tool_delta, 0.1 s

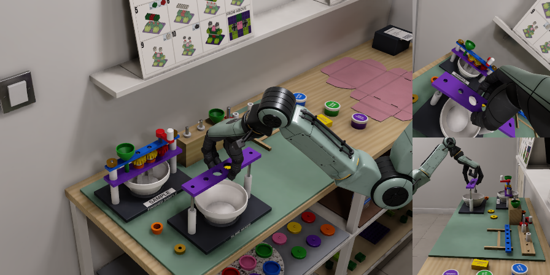R 62 824 1053, -1 100 2, -68 -2 73, 39, tips 19 26 149, 30 84 150, 8 84 150, -14 52 68. Base. Camera 1000, 1 57 82, 100 -3 0

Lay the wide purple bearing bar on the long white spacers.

R500500506500501500485t501518496i499491498m500491497r500500500
